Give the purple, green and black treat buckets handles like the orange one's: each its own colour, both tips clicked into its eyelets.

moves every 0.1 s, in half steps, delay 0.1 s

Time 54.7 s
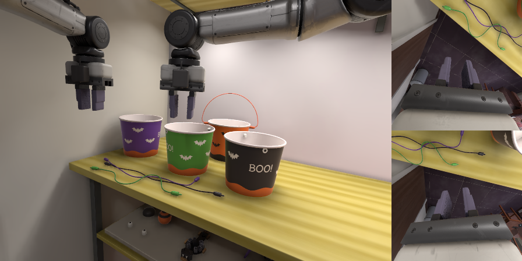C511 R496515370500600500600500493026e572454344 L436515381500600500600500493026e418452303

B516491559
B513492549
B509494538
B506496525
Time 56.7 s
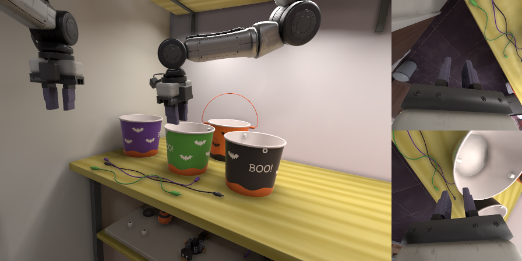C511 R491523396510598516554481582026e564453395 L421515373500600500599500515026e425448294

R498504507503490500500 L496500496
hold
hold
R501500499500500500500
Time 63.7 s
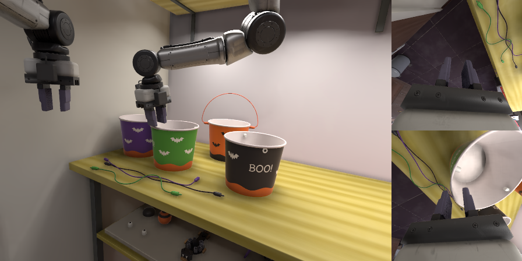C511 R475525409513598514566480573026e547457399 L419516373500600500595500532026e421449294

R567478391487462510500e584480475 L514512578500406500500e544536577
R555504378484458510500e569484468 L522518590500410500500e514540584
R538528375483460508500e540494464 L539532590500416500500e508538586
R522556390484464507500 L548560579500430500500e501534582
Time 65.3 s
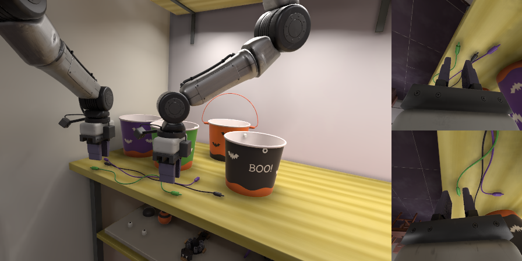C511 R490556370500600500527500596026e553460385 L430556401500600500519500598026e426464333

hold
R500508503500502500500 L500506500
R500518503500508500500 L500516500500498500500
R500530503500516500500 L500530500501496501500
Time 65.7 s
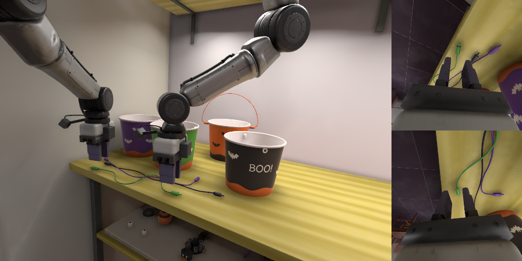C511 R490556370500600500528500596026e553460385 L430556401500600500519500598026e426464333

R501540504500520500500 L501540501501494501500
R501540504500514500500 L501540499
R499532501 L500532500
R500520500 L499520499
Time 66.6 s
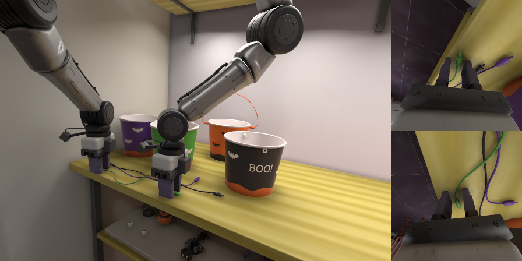C511 R490566371500600500539500592026e547463381 L431566401500600500516500599026e426465341

R500502500500500500474 L500502500500500500474
hold
hold
hold
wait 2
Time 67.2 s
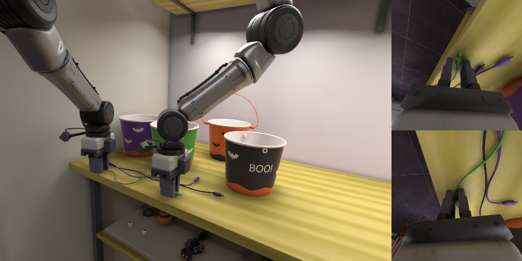C511 R490566371500600500539500592009e547463381 L431566401500600500516500599017e426465341

hold
hold
R501498501 L499496501
R501490501 L499488501
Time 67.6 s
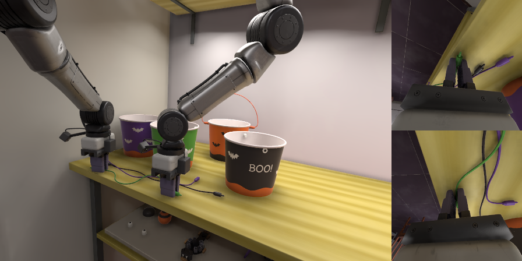C511 R490566371500600500539500592009e547463381 L431566401500600500516500599009e426465341

R500466500 L500466500
R500436500 L501438499
R500406500500502500500e553478521 L501408499
R501384501e559474524 L501384499e513486438
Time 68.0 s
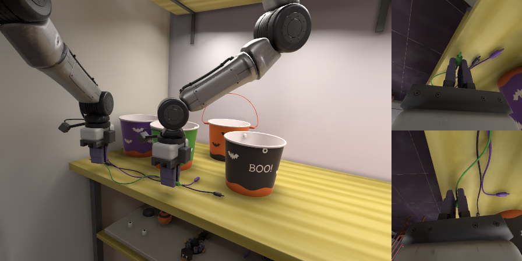C511 R490557371500600500539500592009e552461382 L431557401500600500516500599009e427464335

R504372504500510500500e562472518 L503372497500510500500e506486439
R513370507500526500500e565472507 L506370492500528500500e491488445
R524380516500548500500 L510382485499554501500e468492453
R533402529500572500500 L516402479499578501500e443498463
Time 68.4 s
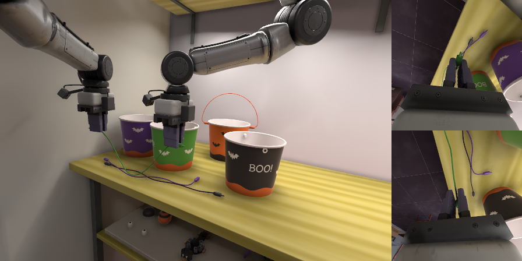C511 R492531372500600500550500586009e565456385 L431531400500600501529499596009e428461322

R540434539500588500500 L522432476500596500500
R542468543500592500500 L526466478499602499500
R543490548500594500500 L530490482497604500500
R541498555500596500500e530482471 L531500487499604501500
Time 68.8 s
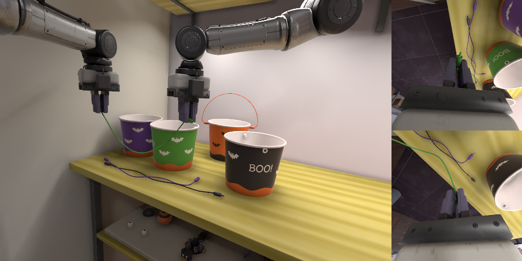C511 R499519379500600500587500549009e577450380 L435519396500600501577500564009e414461317

R541498557500594500500e526484478 L534500489500602500500
R538500563500592500500e519488479 L535500497499602499500
R538500566500592500500e515492478 L540500501499602499500
R538500572501594499500e507496482 L541502505499602499500
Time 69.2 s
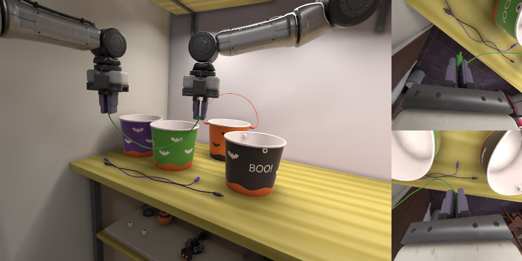C511 R508519392499600500597500475009e583447374 L443519394499600500599501485009e400463324

R538500574501594499500 L544502508499602499500
R537502579500592500500 L546500514500602500500
R534504579500586500500 L548502518500596500500
R530510571500578500500 L543510519500586500500
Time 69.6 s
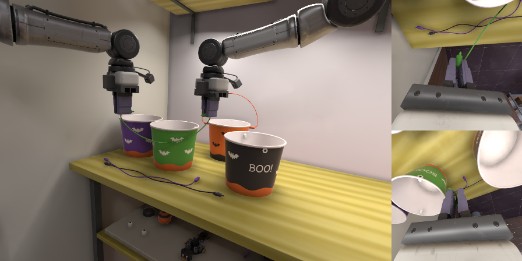C511 R516519408500600500560500420009e584447371 L453519396500600501564501423009e393464339

R523518558500564500500e480514500 L536518518499568499500
R515526539500544500500e482512504 L525526512499548499500
R508526523501524499500 L515526507500526500500
R503518509 L506516503500510500500
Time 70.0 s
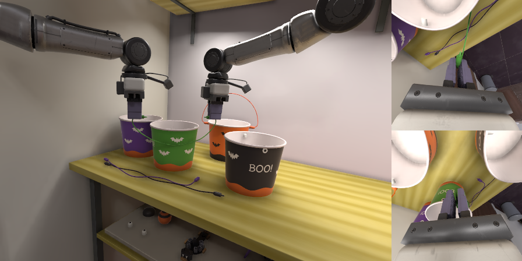C511 R520523419500600500524500403009e580450370 L459523399500600500524500403009e393464352

R500508503 L503508500
hold
hold
hold
R499504501 L498502504
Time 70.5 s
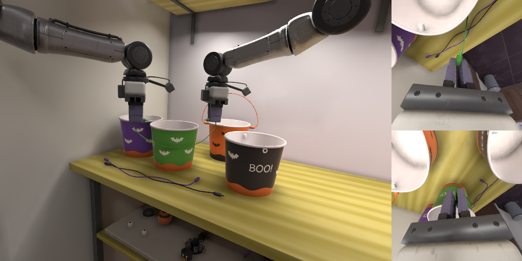C511 R520525420500600500522500402009e578451370 L460525399500600500522500402009e394465354

R500508506 L497508511
R497516514 L494516525
R495524521 L492524535
R492528527 L489528544
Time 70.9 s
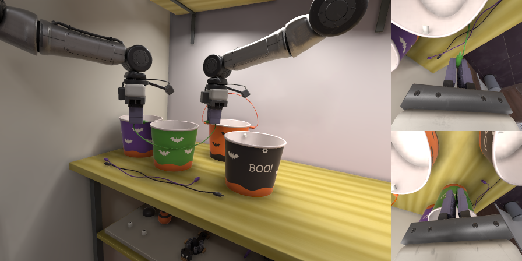C511 R520527421500600500522500402009e577451371 L459527402500600500522500402009e394464355

R492528527 L489528546
R492524527 L492524547
R490520524 L495518544500502500500
R490512518500502500500 L496512534
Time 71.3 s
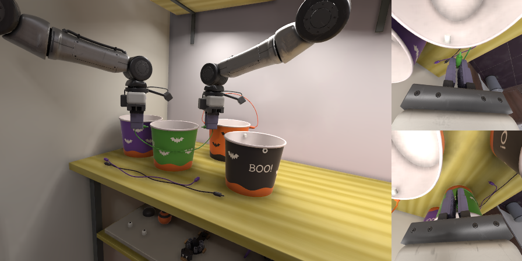C511 R518533427500600500522500402009e572454375 L457533412500600500522500402009e396464361

R490506513 L499506525
R493502507 L500502514
R496500504 L501500507
L500500503
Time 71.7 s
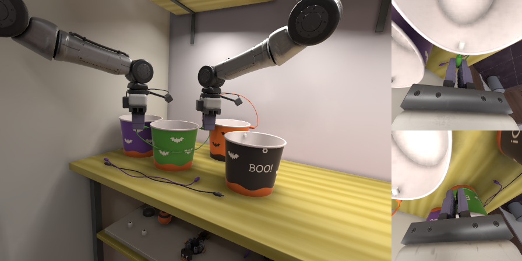C511 R516534430500600500521500402009e569455377 L457534417500600500521500402009e398464366

hold
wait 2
R497500500 L500500500
R494502500 L504500502
R492502500 L507500502501500499500
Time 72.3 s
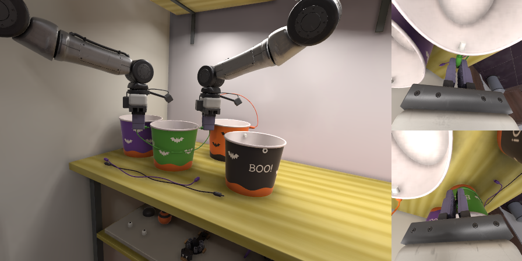C511 R515534430500600500521500402009e569455377 L457534417500600500521500402009e398464366

R492500500 L510500502
R490500498 L513500502
R486500497 L514500503
R483500497501500501500 L515500505
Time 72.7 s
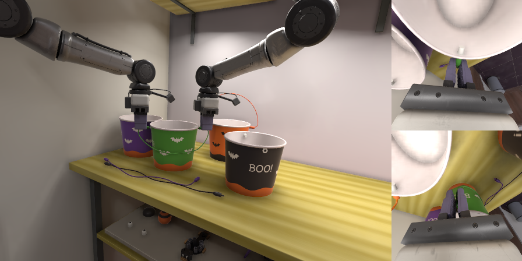C511 R514534430500600500521500402009e567456377 L459534417500600500521500402009e399464366

R483500497 L515500505
R486500497 L517500503
R483500497 L517500503
R482500495 L520500503
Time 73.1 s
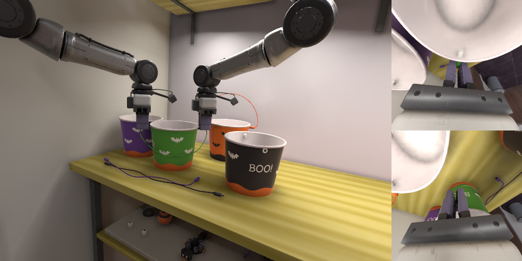C511 R513534429501600501521500402009e566457377 L460534418499600500521500402009e401464367

R480502494498500504500
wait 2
R486500497 L513500502
R492500497 L507500502
R496502498 L501500499
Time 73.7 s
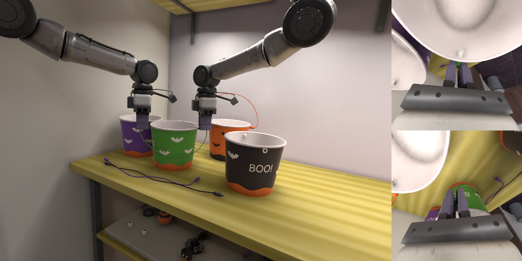C511 R513534430501600500521500402009e566457377 L460534418499600500521500402009e401464367

R500502500 L499500499
R503500500
R503500500 L497500500
hold
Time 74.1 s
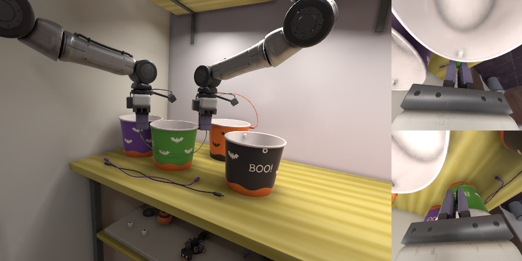C511 R512534429499600500521500402009e567457376 L460534418500600500521500402009e400464367

hold
hold
Le513506482
Le526508469
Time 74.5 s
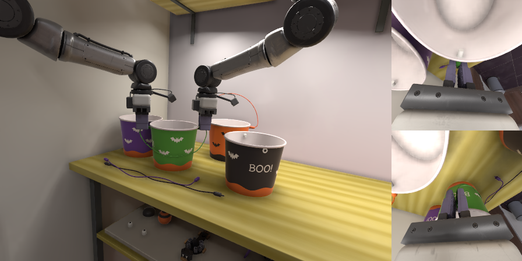C511 R512534429499600500521500402009e567457376 L460534418501600501521500402009e400464366

hold
hold
hold
hold
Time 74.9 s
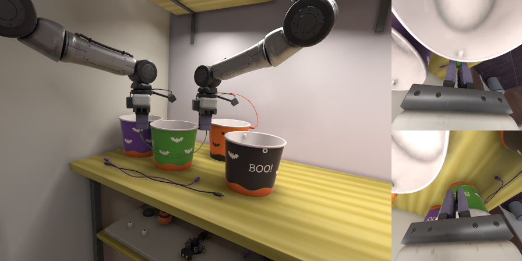C511 R512534429499600500521500402009e567456376 L460534418501600500521500402009e403465363

R503500500500500500518 L499500499499500501518
hold
hold
L497502500501500501500
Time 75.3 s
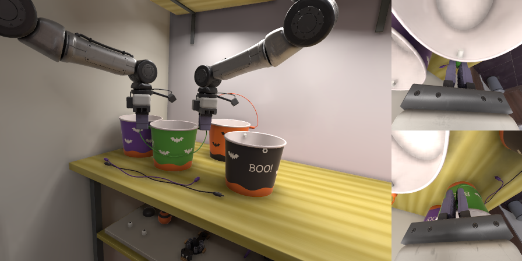C511 R513534429499600500521500402012e567456376 L460534417500600500521500402009e404465363

hold
hold
hold
R500496500e506498506 L501494499
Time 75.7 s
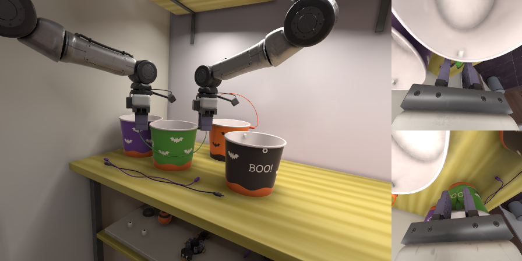C511 R513534429499600500521500402027e567456376 L459534418500600500521501402027e403465363

R500488500 L500488500
R499466501500498500500 L499466499
R496438501500494500500 L497438497e486500486
R477432502499470499500 L484432477
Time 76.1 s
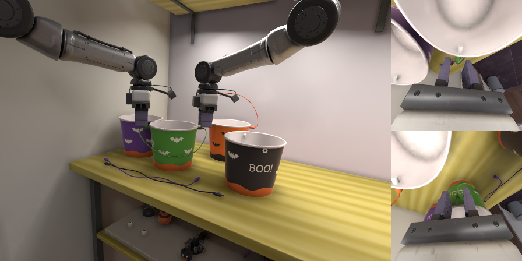C511 R513529430499600500522500403027e569456377 L459529417500600501521501402027e402465362

R452444507494436497500 L463444453
R426468510493412496500 L445468431
R416486511493402496500e457500583 L442486425
R416496508494400494500e446500582 L449498424
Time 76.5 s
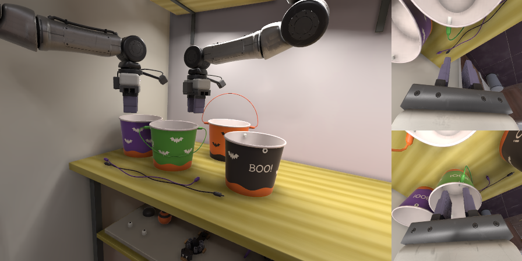C511 R502519431502600497564497424027e568454386 L451519407500600501521501402027e394465353

R413498511496400493500e435500579 L453500428
R406500509497400491500e425500572 L456500431
R405500508497402491500e418496568 L460502433
R402498505500400492500e414492563 L463502433
